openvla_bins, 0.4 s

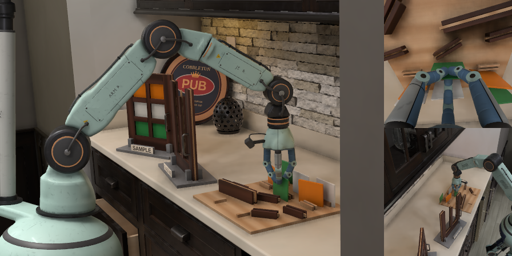R 246 142 1806, 5 97 22, 18 -22 96, 2, tips 0 -7 147, 7 4 147, -10 6 147. Base. Camera 615, -5 -97 -22

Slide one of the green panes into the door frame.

127 108 124 128 128 128 0 128 128 128 128 128 128 128 128 128 128 128 128
